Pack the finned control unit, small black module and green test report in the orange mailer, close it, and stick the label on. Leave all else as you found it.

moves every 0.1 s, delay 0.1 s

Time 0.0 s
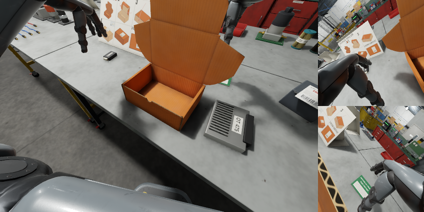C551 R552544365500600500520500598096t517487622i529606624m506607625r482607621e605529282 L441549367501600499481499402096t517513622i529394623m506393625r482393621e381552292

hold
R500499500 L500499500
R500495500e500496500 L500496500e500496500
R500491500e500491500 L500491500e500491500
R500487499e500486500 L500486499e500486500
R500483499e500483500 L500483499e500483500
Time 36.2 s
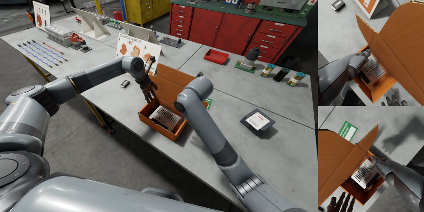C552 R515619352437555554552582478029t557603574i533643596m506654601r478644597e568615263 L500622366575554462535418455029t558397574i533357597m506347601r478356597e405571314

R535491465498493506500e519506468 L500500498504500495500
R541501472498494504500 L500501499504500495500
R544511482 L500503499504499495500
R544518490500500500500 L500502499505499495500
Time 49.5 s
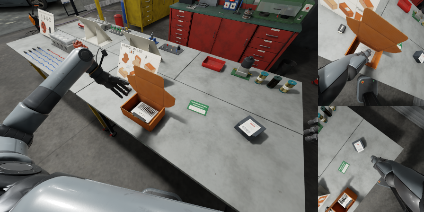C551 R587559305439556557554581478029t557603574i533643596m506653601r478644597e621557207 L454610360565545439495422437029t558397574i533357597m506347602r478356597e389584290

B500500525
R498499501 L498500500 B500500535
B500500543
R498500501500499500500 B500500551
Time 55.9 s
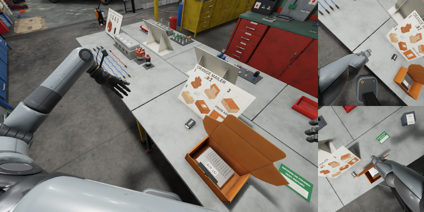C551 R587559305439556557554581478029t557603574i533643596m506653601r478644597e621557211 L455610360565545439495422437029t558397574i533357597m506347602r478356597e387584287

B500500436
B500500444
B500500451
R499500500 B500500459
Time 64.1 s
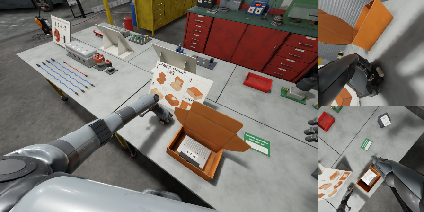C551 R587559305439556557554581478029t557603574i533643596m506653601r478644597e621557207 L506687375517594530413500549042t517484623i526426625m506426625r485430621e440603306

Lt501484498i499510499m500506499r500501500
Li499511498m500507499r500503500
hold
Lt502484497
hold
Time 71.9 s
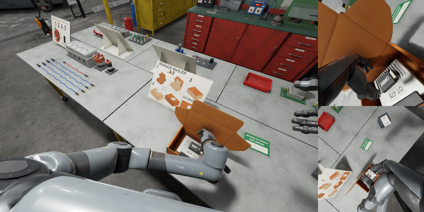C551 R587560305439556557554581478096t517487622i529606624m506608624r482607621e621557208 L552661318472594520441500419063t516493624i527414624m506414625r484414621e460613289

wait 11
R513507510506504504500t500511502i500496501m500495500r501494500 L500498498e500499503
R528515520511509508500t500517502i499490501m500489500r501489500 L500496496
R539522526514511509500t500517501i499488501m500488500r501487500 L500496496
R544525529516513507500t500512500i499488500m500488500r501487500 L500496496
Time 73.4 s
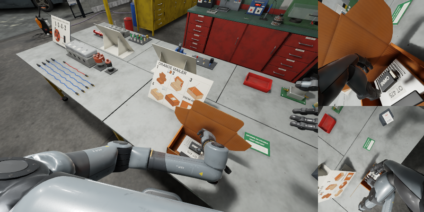C551 R593562309440548564548586481088t517497624i528600625m506602624r483601621e620562205 L552660317472594520441500419063t516493624i527414624m506414625r484414621e461613289

R546529529516513502500t500512500i499489500m500488500r501487500 L499496496
R544531528515512497500i499489500m500488500r501487500 L498496496
R539533526515508490500t500509500i499489500m500488500r501488500 L498496496
R534536526516504482500i499490500m500489500r500495500e493510492 L498496496
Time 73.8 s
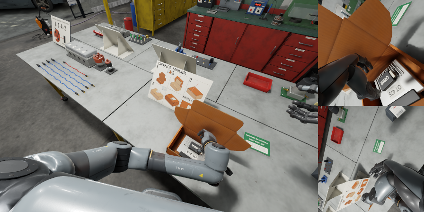C551 R612574322451529582542590493056t517513624i527585625m506586625r484584621e615571201 L552658316472594520441500419063t516493624i527414624m506414625r484414621e460613289

R524535523515499477500t499503500i500495500m500495500r500495500e495507495 L499496496
R514533521513494474500t499498500i500499500m500500499 L500496496
R505531518510489474500t500505499i500496499m500499499 L500496496
R499531518508486473500t500501500i500499500m500498500 L499495496
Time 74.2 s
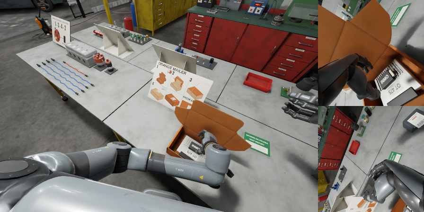C551 R623589332457526587568572512044t517517624i526576625m506577624r485576621e613575199 L551656314472594520441500419063t516493624i527414624m506414625r484414621e460613289

R496532517506483474500t500505500i500497500m500499501 L498495496
R495533515503482475500t501510498i500494499m500497500 L499496496
R495537512501481475500t500499500i500501500m500499500e508492514 L499496496
R496540511498480476500i500503500e511486517 L499496496
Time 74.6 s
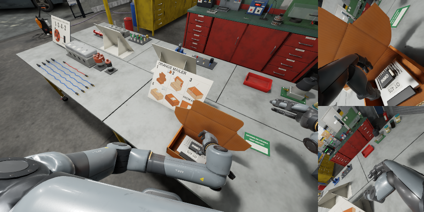C551 R622603339449538577584541536035t517523623i526572624m506576624r485575621e615577203 L551654312472594520441500419063t516493624i527414624m506414625r484414621e460614288

R498544508495479477500 L499496496
R500546506493479478500 L499496496
R504548504491480478500 L499496496
R509550501489481478500 L499496496
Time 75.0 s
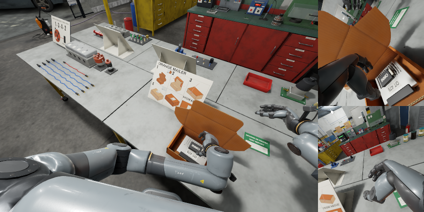C551 R621623342444560557579516560040t517519623i526575624m506575624r485575621e620570212 L551653310472594520441500419063t516493624i527414624m506414625r484414621e459614288

R515552497486482478500 L499496496
R521552495484483479500 L500496496
R526550494482485481500 L500496496
R530550492481486481500 L499495496
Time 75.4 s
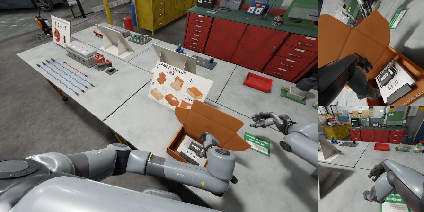C551 R627646340455585528563508577040t517519623i526575624m506575624r485575621e623565226 L550651309472594520441500419063t516493624i527414624m506414625r484414621e460614287

R533547491481488482500 L499495496
R535545491481490483500 L499496496
R534539492483492485500 L499496496
R530532493485493487500 L499496496
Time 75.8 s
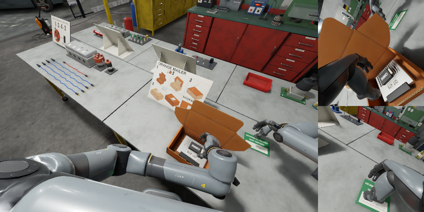C551 R642666335476597495551517584040t517519623i526575624m506575624r485575621e622571240 L550649307472594520441500419063t516493624i527414624m506414625r484414621e460614287

R518518496491496492500
R505506499497499496500
hold
hold
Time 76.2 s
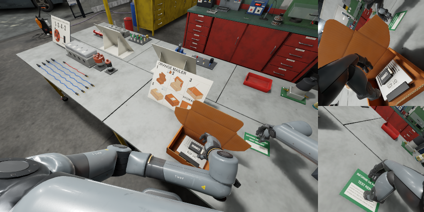C551 R650675333488597480548523585040t517519623i526575624m506575624r485575621e618577248 L550648306472594520441500419063t516493624i527414624m506414625r484414621e460615286

hold
hold
R506508508
R510516516
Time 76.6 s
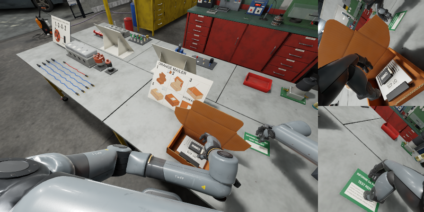C551 R650675333489597480548523585040t517519623i526575624m506575624r485575621e619577248 L550648306472594520441500419063t516493624i527414624m506414625r484414621e460615287

R510520519
R510520517
R506519511
R502515505501500499500
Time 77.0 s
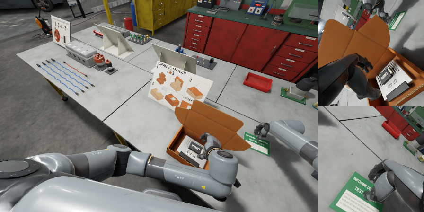C551 R654682338488597480548523585040t517519623i526575624m506575624r485575621e610585261 L550648306472594520441500419063t516493624i527414624m506414625r484414621e460615287

R501509501
hold
hold
hold
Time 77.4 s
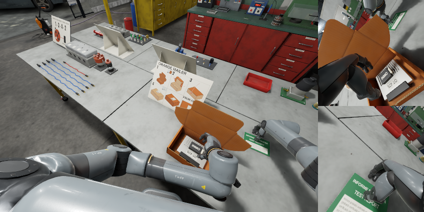C551 R656687341489598481548522585039t517519623i526574624m506575624r485575621e606588267 L550648306472594520441500419063t516493624i527414624m506414625r484414621e460615287

Ri500502501
hold
R500502498m500501501
R498502495i500504501
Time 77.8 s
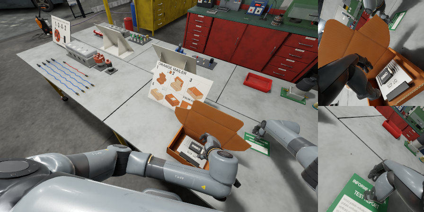C551 R656687341489598481548522585039t517519623i526573625m506575624r485575621e606588267 L550648306472594520441500419063t516493624i527414624m506414625r484414621e460615287

R496502491
R494502487i500503500
R492502484
R488501480499501501500
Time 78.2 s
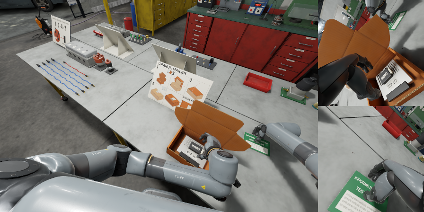C551 R654686338490598482548521585041t517519623i526577625m506575625r485575621e610587261 L550648306472594520441500419063t516493624i527414624m506414625r484414621e460615287

R485500476i500499500
R484499473499501501500i500498500
R483498473
R483497474i500498500
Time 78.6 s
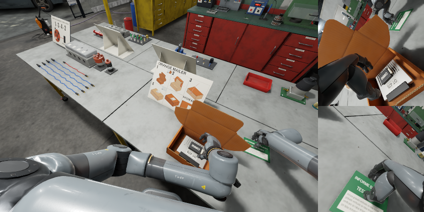C551 R648686328489598481549522584041t517518623i526576625m506576625r485575621e616583248 L550648306472594520441500419063t516493624i527414624m506414625r484414621e460615287

R483499475500501500500
R483501474
R484502474500501501500
R484501473
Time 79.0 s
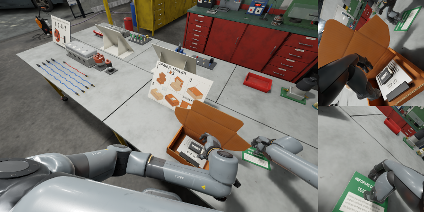C551 R641686317489598481550522584040t517518623i526575625m506575625r485575621e619580236 L550648306472594520441500419063t516493624i527414624m506414625r484414621e460615287

R484499474499501501500
R484499474m500500499
R484498475500501500500
R484499475500501500500
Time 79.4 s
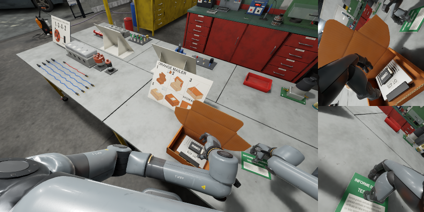C551 R634685306488597481551522583040t517518623i526575625m506575624r485575621e620576226 L550648306472594520441500419063t516493624i527414624m506414625r484414621e460615287

R484501475
R484502475500501501500m500500501
R484503474
R484501474
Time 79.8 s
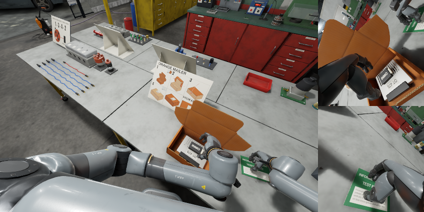C551 R627685296488598482553522582040t517518623i526575625m506575625r485575621e620574217 L550648306472594520441500419063t516493624i527414624m506414625r484414621e460615287

R484499473499501500500
R485498474
R485498476500501500500
R484500476
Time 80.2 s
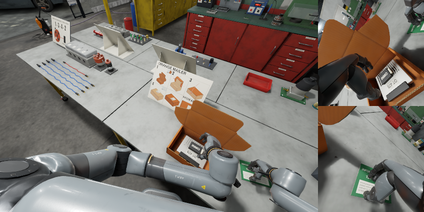C551 R620685285488598482553522582040t517518623i526575625m506575625r485575621e619571209 L550648306472594520441500419063t516493624i527414624m506414625r484414621e460615287

R484502475499501501500
R484502474
R484502475500501500500
R484503474
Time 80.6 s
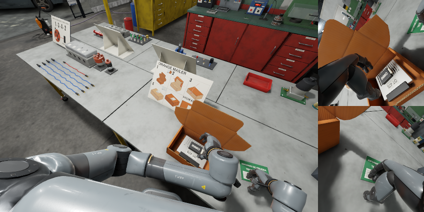C551 R613685274487597481554523581040t517518623i526575625m506575625r485575621e617569202 L550648306472594520441500419063t516493624i527414624m506414625r484414621e460615287

R484502474500501500500
R484502475
R484502475500501500500
R484502475
